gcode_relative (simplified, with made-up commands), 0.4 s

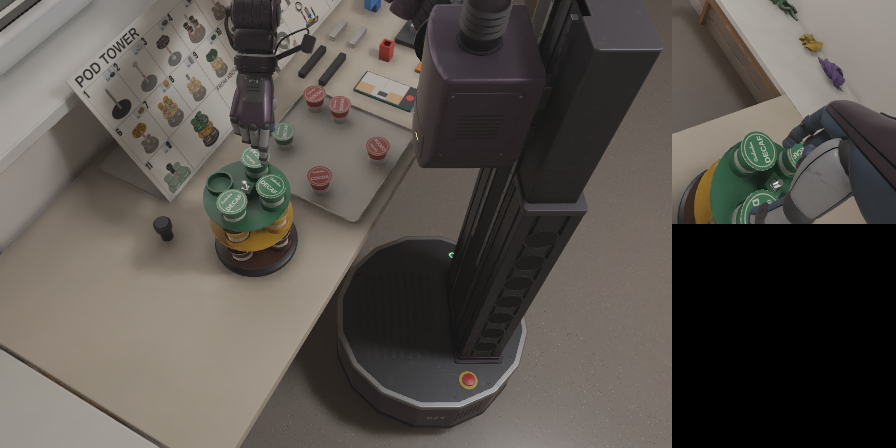R 371 56 257, -2 2 -100, 11 99 2, 39, tips 12 4 105, 13 75 106, 5 36 62, -8 34 55, -18 33 48. Base. Camera 261 708 999, 0 -55 -83, -100 0 0

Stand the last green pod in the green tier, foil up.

G91 G1 X-0.4 Y-83.1 Z-28.9 A0.0 B-0.2 C1.7 S39.8
